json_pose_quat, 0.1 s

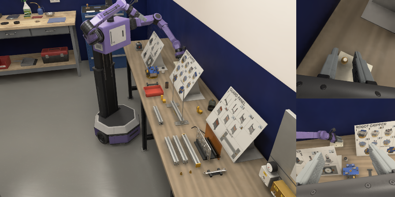R 389 48 560, 47 67 -57, 82 -57 0, 94. L 560 442 52, 62 -27 -73, -40 -92 0, 32. Base. Camera 1741 -1558 1138, -53 65 -54, 78 63 -2
{"right": {"position": [0.389, 0.048, 0.560], "rotation": [0.214, -0.787, -0.409, -0.409], "gripper": 0.094}, "left": {"position": [0.560, 0.442, 0.052], "rotation": [0.076, 0.911, -0.191, 0.357], "gripper": 0.032}, "base": [0.000, 0.000, 0.000]}

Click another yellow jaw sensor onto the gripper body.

{"left": {"position": [0.560, 0.442, 0.042], "rotation": [0.074, 0.912, -0.188, 0.358]}}
